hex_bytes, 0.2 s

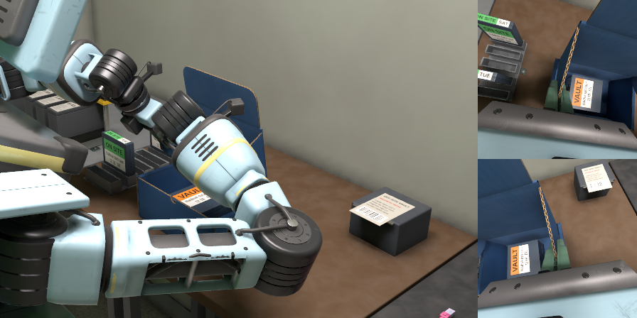R 11 570 1124, 49 74 46, 69 -1 -73, 3. L -144 570 1286, 41 83 38, 68 0 -73, 2. Base. Camera 733, 1 43 90, 100 -2 0

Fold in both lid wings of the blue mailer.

7567CC82B7B69998B7F6875B83283884298C75EF69800800800
